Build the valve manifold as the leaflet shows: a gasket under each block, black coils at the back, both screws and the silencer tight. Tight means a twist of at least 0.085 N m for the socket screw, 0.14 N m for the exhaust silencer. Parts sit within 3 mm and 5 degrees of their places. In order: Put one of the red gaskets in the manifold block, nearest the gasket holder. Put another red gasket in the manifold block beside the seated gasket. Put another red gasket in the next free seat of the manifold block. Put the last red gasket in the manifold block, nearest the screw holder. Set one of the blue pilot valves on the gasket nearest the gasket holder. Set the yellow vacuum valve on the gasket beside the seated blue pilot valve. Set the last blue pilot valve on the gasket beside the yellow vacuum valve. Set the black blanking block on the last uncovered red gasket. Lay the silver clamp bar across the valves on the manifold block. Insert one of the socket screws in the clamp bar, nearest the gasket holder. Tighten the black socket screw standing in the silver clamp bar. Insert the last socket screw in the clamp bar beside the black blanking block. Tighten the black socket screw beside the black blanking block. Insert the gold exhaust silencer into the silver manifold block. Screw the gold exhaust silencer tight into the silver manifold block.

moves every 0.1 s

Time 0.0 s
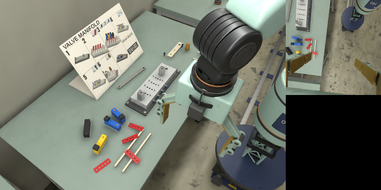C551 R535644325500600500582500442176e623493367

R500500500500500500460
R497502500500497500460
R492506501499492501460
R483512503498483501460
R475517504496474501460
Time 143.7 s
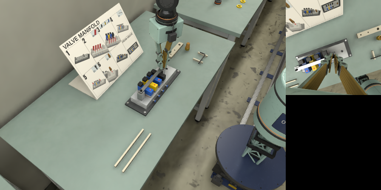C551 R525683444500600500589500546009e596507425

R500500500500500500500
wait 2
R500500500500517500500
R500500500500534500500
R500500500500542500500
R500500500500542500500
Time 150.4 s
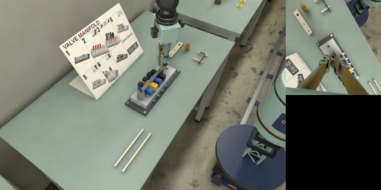C551 R525684444500600500531500405017e596507425

R500500500500459500500
R500500500500459500500
R500500500500458500500
R500500500500458500500
R500500500500458500500
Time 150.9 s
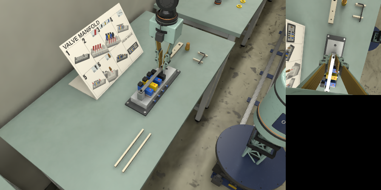C551 R525684444500600500588500453017e596507425

R500500500500458500500
R500500500500458500500
R500500500500458500500
R500500500500460500500
R500500500500468500500
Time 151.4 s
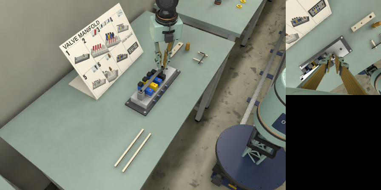C551 R525684444500600500596500527017e596507425

R500500500500478500483
R500500500500489500500
hold
hold
hold
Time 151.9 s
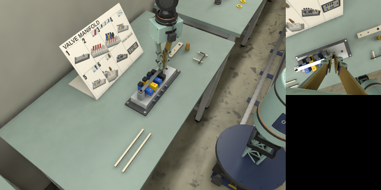C551 R525684444500600500589500546009e596507425

hold
R500500500500517500500
R500500500500534501500
R500500500500542500500
R500500500500541500500
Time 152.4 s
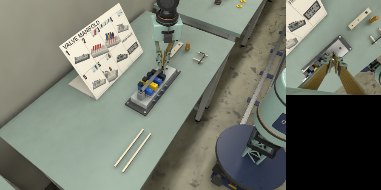C551 R525684444500600500600500501009e596507425

R500500500500542500500
R500500500500542500500
R500500500500542500500
R499500500500541500500
R499500500500541500500
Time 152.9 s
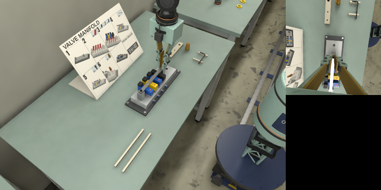C551 R525684444500600501573500432009e596507425

R499500500500542500500
R499500500499542500500
R499500500500542501500
R499500500500542501500
R499500500500542500500
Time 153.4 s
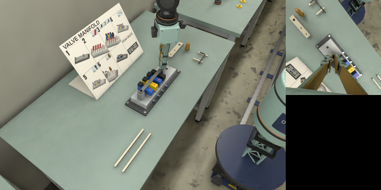C551 R526684444500600500505500400009e596507425

R499500501500541500500
R499500501500541500500
R499501501500542501500
R499501501500542501500
R499501501500542500500
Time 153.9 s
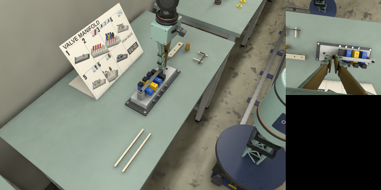C551 R526684444500600500435500424009e596507425

R499501501501542500500
R499501501501542500500
R499501501500541501500
R499501502500541501500
R500501502500542501500
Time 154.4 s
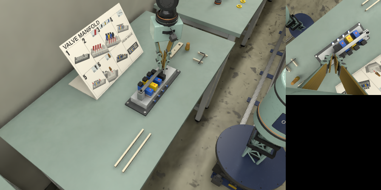C551 R525684444500600499402500482009e596507425

R500501501501542500500
R500501501500541500500
R500501501500542500500
R500501502500542500500
R500501502501542500500
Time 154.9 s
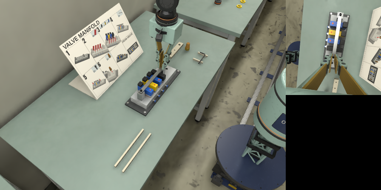C551 R525684444500600500421500562009e596507425

R500501501500541500500
R500501501500542500500
R500501501500542500500
R501501501500542500500
R501501501500536500500
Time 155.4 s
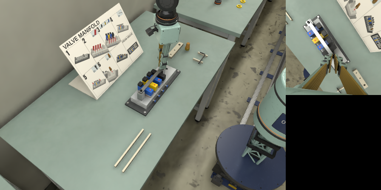C551 R525684444500600500486500599009e596507425

R501501501500526500500
R501501501500515500510
R501501501500507500508
hold
hold
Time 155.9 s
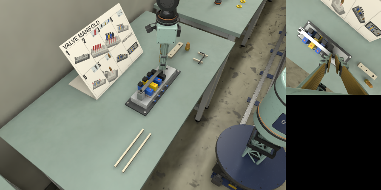C551 R525684445500600500506500600017e596507425

R500500500501491499500
R499500500501475500500
R499500499500463500500
R500500500500459500500
R500500500500458500500
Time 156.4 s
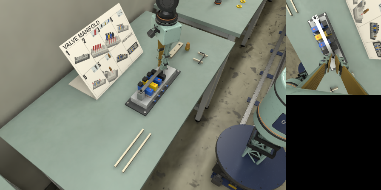C551 R525684444500600500454500589017e596507425

R501500500500458500500
R500500500500458500500
R500500500500458500500
R500500500500458500500
R500500500500458500500
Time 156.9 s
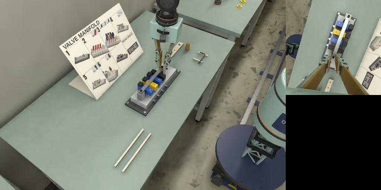C551 R525684444500600500405500532017e596507425

R500500500500458500500
R500500500500458500500
R500500500500459500500
R500500500500459500500
R500500500500458500500
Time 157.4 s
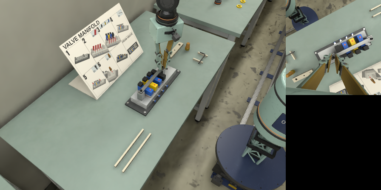C551 R525684444500600500409500458017e596507425

R500500500500458500500
R500500500500459500500
R500500500500459500500
R500500500500458500500
R500500500501458500500
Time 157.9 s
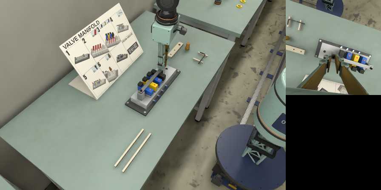C551 R525684444500600500464500407017e596507425

R500500500501458500500
R500500500500459500500
R500500500500458500500
R500500500500458500500
R500500500500458500500
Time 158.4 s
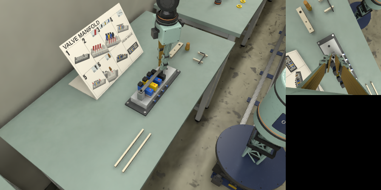C551 R525684444500600500531500405017e596507425

R500500501500459500500
R500500500500459500500
R500500500500458500500
R499500500500458500500
R500500500500459500500
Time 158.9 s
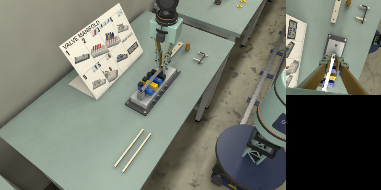C551 R525684444500600500591500460017e596507425

R500500500500458500500
R500500500500458500500
R500500500500459500500
R500500500500459500500
R500500500500467500500
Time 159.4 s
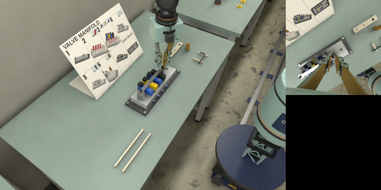C551 R525684444500600500595500533017e596507425

R500500500500478500483
R500500500500489500500
hold
hold
hold
hold
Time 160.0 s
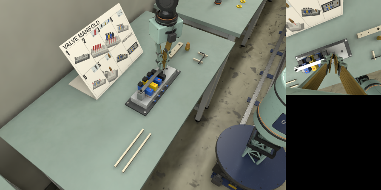C551 R525684444500600500589500546009e596507425

R500500500500517500500
R500500500500534500500
R500500500500542500500
R500500500500542500500
R500500500500541500500
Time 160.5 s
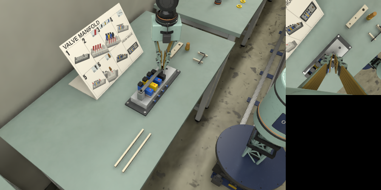C551 R525684444500600500600500493009e596507425

R500500500500542500500
R500500500500542500500
R499500500500541500500
R499500500500542500500
R499500500500542500500
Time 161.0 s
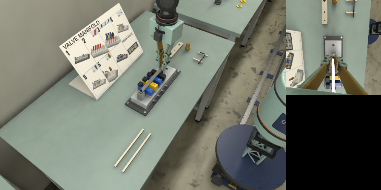C551 R525684444500600500568500426009e596507425

R499500500500542500500
R499500500500542500500
R499500500500542501500
R499500500500542501500
R499500501500541500500
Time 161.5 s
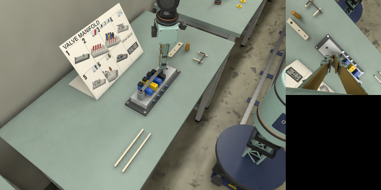C551 R526684444500600500498500400009e596507425

R499500501500542499500
R499500501500542500500
R499500501501542501500
R499500501500542501500
R499500501500541500500
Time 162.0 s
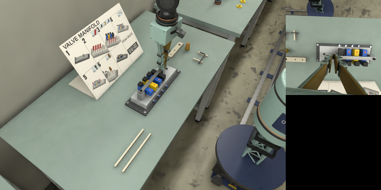C551 R525684444500600500429500430009e596507425

R499500501500541500500
R499500501501542500500
R499500501501542500500
R500500501500541501500
R500500502500541501500
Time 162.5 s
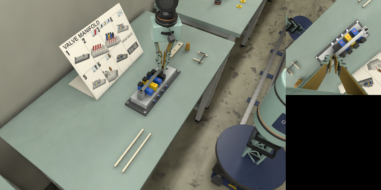C551 R525684444500600500400500498009e596507425

R500500502500542501500
R500500502500542499500
R500500501500542499500
R500500501500542500500
R500500501501542501500
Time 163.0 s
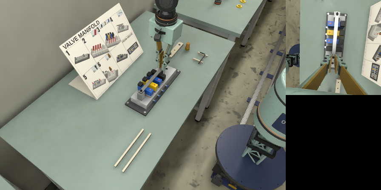C551 R525684444500600500426501568009e596507425

R500500501501542500500
R500500501500542500500
R500500501500541500500
R501500501500537500500
R501500501500526500500
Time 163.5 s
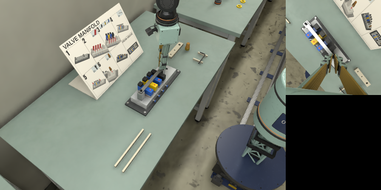C551 R525684444500600500491500600009e596507425

R501500501500515500510
R501500501500506500508
hold
hold
R500500500501492500500
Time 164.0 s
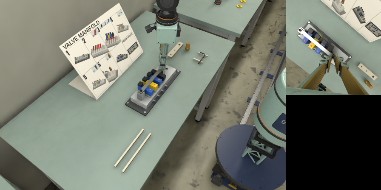C551 R525684445500600499505501600016e596507425

R500501499501476500500
R500501499501463499500
R501501500500458499500
R501501500500457500500
R501501501500457500500
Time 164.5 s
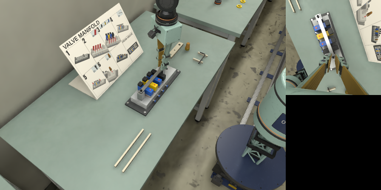C551 R525684444500600500448500585017e596507425

R500501500500458500500
R500501500500458500500
R500501500500458500500
R500500500500458500500
R500501500500458500500
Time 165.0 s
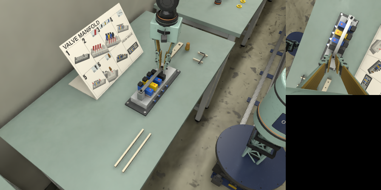C551 R525684444500600500403500525017e596507425

R500501501500458500500
R500501501501458500500
R499501500501458500500
R500501500500458500500
R500501500500459500500
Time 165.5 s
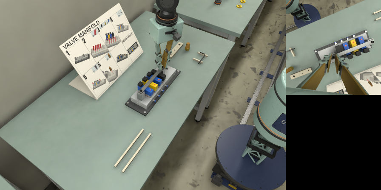C551 R525684444500600500413500451017e596507425

R501501500500459500500
R500501499500458500500
R500501500500458500500
R500501500501458500500
R499501500501458500500
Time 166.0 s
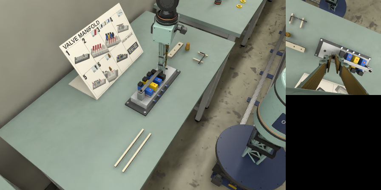C551 R525684444500600500463500407017e596507425

R500501500500458500500
R500501500500459500500
R501501500500458500500
R500501500500458500500
R500501500500458500500
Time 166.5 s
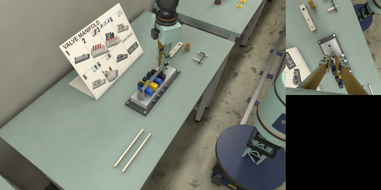C551 R525684444500600500545500411017e596507425

R500501500500458500500
R501501500500458500500
R501501501500458500500
R500501501500459500500
R500501500501459500500
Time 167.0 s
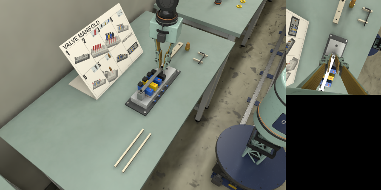C551 R525684445500600499594500467017e596507425

R500501499501458500500
R500501500500458500500
R500501500500459500500
R500501500500467500500
R500501499500478500483
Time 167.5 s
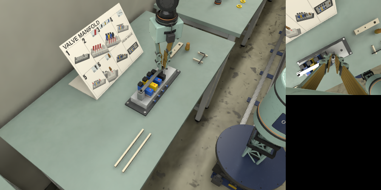C551 R525684444500600500593500537017e596507425

R500501500500489500500
hold
hold
hold
hold
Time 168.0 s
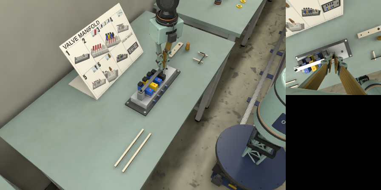C551 R525684444500600500589500546009e596507425

R500500500500517500500
R500500500500534500500
R500501500500542500500
R500501500500542500500
R500501500500542500500
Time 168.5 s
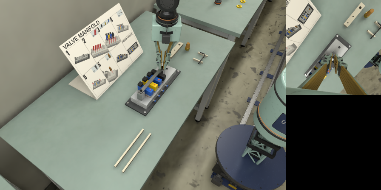C551 R525684444500600501599500486009e596507425

R500501500500542500500
R500501500499542500500
R499501500499542500500
R499501500500541500500
R499501500501542500500
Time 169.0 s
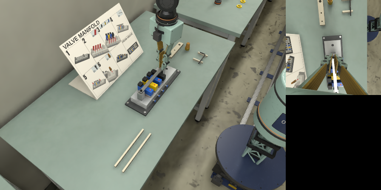C551 R525684444500600501562500421009e596507425

R499501500500542500500
R499501500499542501500
R499501500500542500500
R499501501501542500500
R499501501500541500500
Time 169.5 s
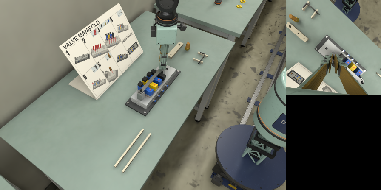C551 R526684444501600501498501400009e596507425

R499501501499542501500
R499501501500542501500
R499501501501542500500
R499501501500542500500
R499501501499542500500
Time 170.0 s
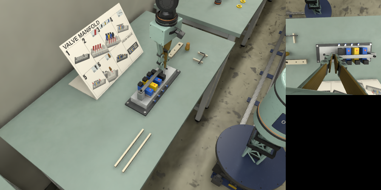C551 R525684444501600500424500435009e596507425

R499501501500542501500
R499501501501542500500
R499501501501542500500
R499501502499542500500
R500501502500542501500
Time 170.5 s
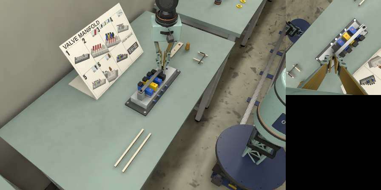C551 R525684444500600499400500505009e596507425

R500501502501542500500
R500501501501542500500
R500501501500542500500
R500501500500542501500
R499501500500542500500
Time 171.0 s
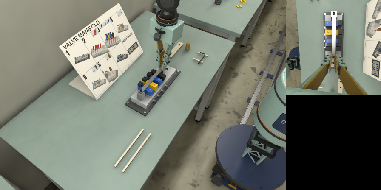C551 R526684444500600500426500568008e596507425

R499502500500542500500
R499502500500542500500
R499502500500543501500
R499502501500537500500
R499502501500527500500
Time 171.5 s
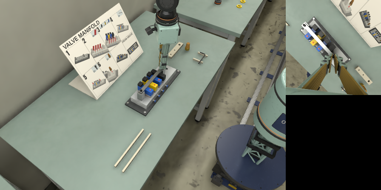C551 R525684444500600500495500600009e596507425

R499502501500516500500
hold
hold
R500500500
hold
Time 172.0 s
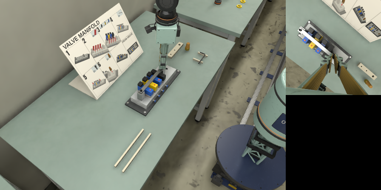C551 R525684444500600500505500600009e596507425

hold
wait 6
R500500500500500500510
R500500500500500500508
hold
hold
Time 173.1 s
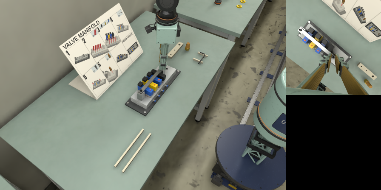C551 R525684444500600500505500600017e596507425

hold
hold
R500495501
R501487502
R504482506500495500519
R508482511500485500500
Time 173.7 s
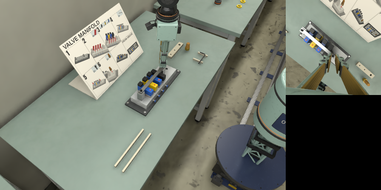C551 R526679445500600500502500600017e599505425

R510488515500475500500
R510494515500467500500
R510500515500463499500
R511503517501461499500
R513503519501461500500
